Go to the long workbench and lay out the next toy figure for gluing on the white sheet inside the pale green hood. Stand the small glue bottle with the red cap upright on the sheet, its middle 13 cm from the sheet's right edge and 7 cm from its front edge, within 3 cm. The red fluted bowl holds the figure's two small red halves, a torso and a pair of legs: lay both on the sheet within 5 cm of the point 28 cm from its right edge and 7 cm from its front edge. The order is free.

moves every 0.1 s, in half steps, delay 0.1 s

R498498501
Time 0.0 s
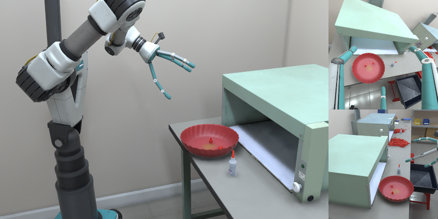C522 R515589562578560479469507405175t500404700i583548700m417548700e470510493

R502502499t500506500i495497500m505497500
R506508491498498500500t500512500i490494500m510494500
R515518481498496500500t500512500i490494500m510494500
R522528470496492499500t500511500i491495500m509495500
R531540458496488499500t500511500i490495500m510495500
R536552447494484499500t500511500i491495500m509495500
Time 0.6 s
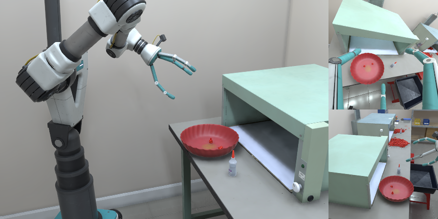C522 R517591559578559480471506404150t500419700i571541700m429541700e471511490

R542558438492480498500t500511500i491495500m509495500
R541564432490478498500t500511500i491494500m509494500
R540566429488476497500t500511500i491494500m509494500
R538568429489474495500t500511500i490494500m510494500
R534568428489472495500t500510500i490495500m510495500
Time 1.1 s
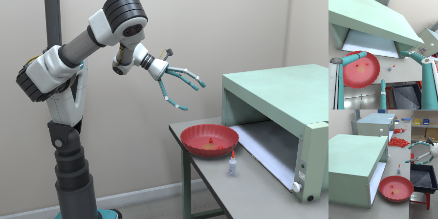C522 R527604545581557488486500401110t500440700i554531700m446531700e472521472

R532568428488470497500t500506500i493496500m507496500
R530568427488470497500t500520498i475486497m525486497
R528570429486470497500t500501500i498499500m502499500
R526572428486470497500t500495500i505503500m495503500
R522574427488470497500
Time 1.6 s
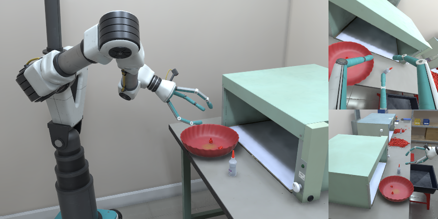C522 R533617532584555500504493400068t500457699i534520699m466520699e469530455

R520572427488472497500
R516574426488472497500
R516572428491474496500e441580405
R513572429490476498500e435592404
R508568432492480498500e435590414
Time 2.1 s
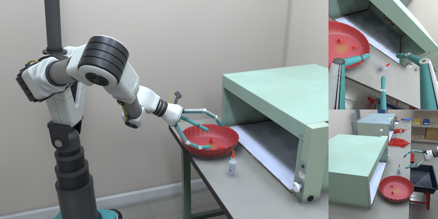C522 R538632518584553512523484404091t500448699i545526699m455526699e461542437

R506560442492484498500e442576432
R503548453e454556452
R504534468496492499500e465540467
R501520480e476524480
hold
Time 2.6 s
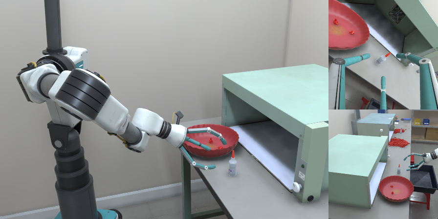C522 R540644507583553518533480408091t500448699i545526699m455526699e451556424

hold
hold
hold
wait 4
R499494504
R499494506
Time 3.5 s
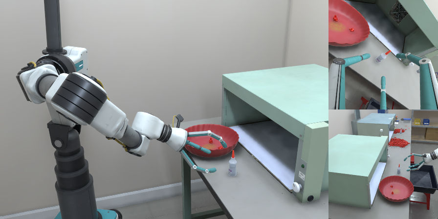C522 R540646505583553519534479408091t500448699i545526699m455526699e449558423

hold
R499496504
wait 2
R510506502t500505500i496497500m504497500
R523516506
R543532509t500505500i496497500m504497500
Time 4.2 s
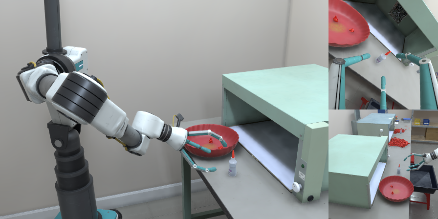C522 R541646505583553519534479408086t500451699i543525699m457525699e451558424

R559544512t500505500i495498500m504498500
R565548514t500505500i495498500m505498500
R562544515t500505500i496498500m504498500
R552534515t500505500i496497500m504498500
R540522514t500505500i496497500m504498500
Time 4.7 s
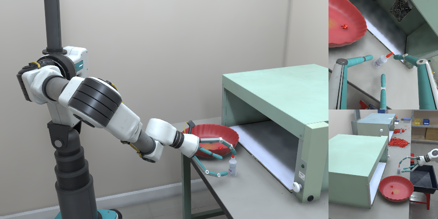C522 R551654507583553519534479408072t500458699i537521699m463521699e458563429

R522514512t500505500i496498500m504498500
Rt500505500i496498500m504497500
Rt500505500i496498500m504497500
R500498502t500505500i496498500m504498500
Rt500505500i496498500m504498500
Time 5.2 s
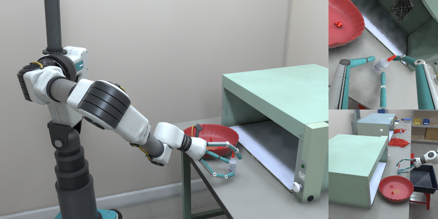C522 R556657509583553519534479408057t500466699i531518699m469518699e461565432

Rt500505500i496498500m504498500
Rt500505500i496497500m504498500
Rt500505500i496497500m504498500
Rt500505500i496498500m504497500
Rt500505500i496498500m504497500
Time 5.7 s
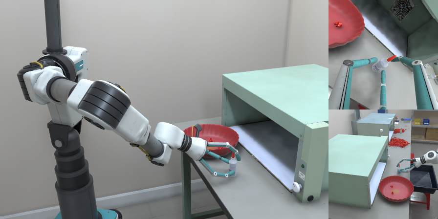C522 R556658509583553519534479408042t500474699i525514699m475515699e461565432

Rt500505500i496498500m504498500
Rt500505500i496498500m504498500
Rt500505500i496498500m504498500
Rt500501500i500499500m504498500
Rt500503499i496497499m504498499
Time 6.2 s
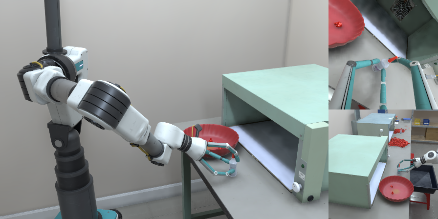C522 R556657509583553519534479408030t500481700i520512700m480511700e461565432

Rt500507497i491494497m508495497
Rt500510497i487493496m510493496
R500496502i489494496
R500486502m508493497
R501476502i490493497
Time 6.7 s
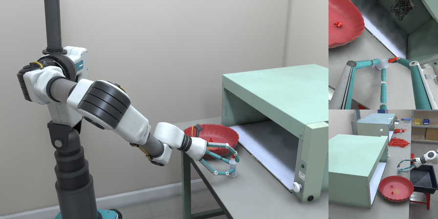C522 R556657509583553519534479408026t500482699i518511699m483511699e461565432

R505470503i492493497
R507470504
R507478504
R503486503
hold
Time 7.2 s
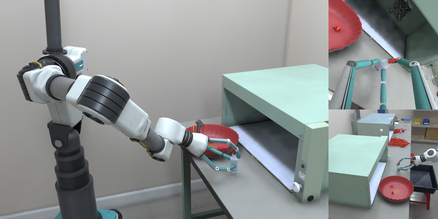C522 R558653509583553519534479408026t500482699i517511699m482510699e461561432

hold
Ri492492497
hold
R507498504
R519498505
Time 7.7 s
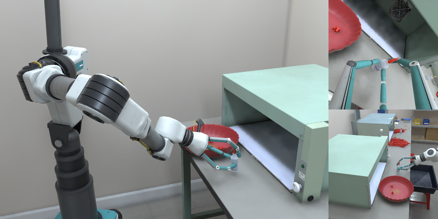C522 R558652509583553519534479408026t500482699i517511699m483510699e461561432

R542498506500498502500
R568498508498494501500
R592496510495492503500
R610498513493488504500i493492497m508493497
R621498511492486506500
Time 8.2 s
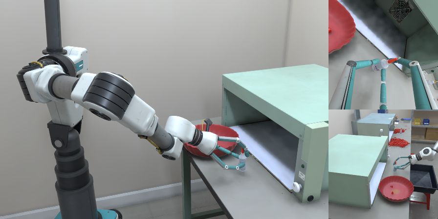C522 R570653510581554521537478410026t500482699i517511699m483510699e467560438

R627496512492486506500
R627496512492486506500
R626496514492486506500e556508584
R616498514493488504500e555520586
R602504513495492505500
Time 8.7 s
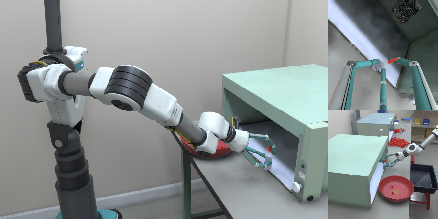C522 R593653512577559525546476415026t500482699i518510699m483510699e476560450

R578508511
R553510509498498501500
R531510508t500509497m507492497
hold
hold
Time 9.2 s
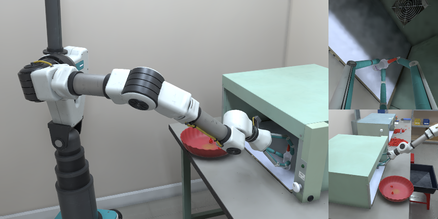C522 R609656514574561527550475417026t500482699i517510699m483510699e483567462

hold
hold
R500498500t500505499i497496499m503496499
Rt500500501i500500501m500500501
R500498498t500499500i501500500m499501500
R500498498t500499500i501501500m498501500
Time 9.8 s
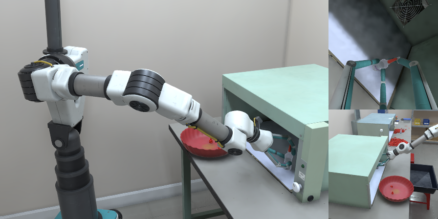C522 R610656514575561527550475417028t500481700i518510699m482510699e483567462

R501498496t500498499i502501499
R497496495t500497500i502501500m497501500
R483492492t500491500i507504500m493504500
R466486488t500487500i511506500m489507500
R434478490i509505500m492505500e480450464
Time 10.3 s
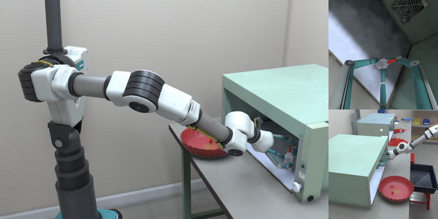C522 R609656513575561527550475417037t500475700i522513699m478512699e482567461

R409472500498498500500e472424462
R391466525498494501500m499501500e473416469
R383466550495488503500e470426470
R384468570493484504500e476440480
R387470584490480506500e480446489
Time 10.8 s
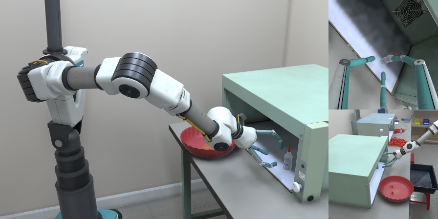C522 R593651515574561528552474419057t500465699i530518699m470517699e477553455

R393472593488478505500e487452501
R398472598488476505500e493452513
R401480603486474505500e500456525
R404484608488474505500e505456538
R408490613489474503500e512464550
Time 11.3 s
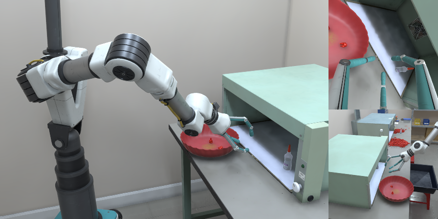C522 R570646533567566534565470430057t500465699i530518699m470518699e475541456

R411498618491474504500
R417504620488474505500
R422510619488476505500
R425520611488480505500
R435530599491484504500
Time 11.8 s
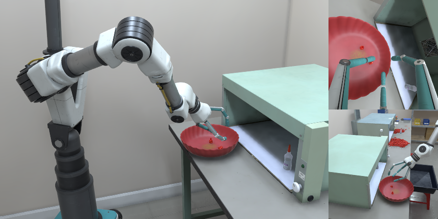C522 R552646557558571540577467445057t500465699i530518699m470518699e478533470

R451536573493488502500
R468538546495492503500e520526529
R484528523e514528510
Re508520500
R497504503500498500500
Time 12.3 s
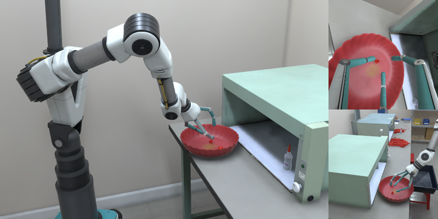C522 R543654571553574541582467453057t500465699i530518699m470518699e482534483

hold
hold
hold
hold
hold
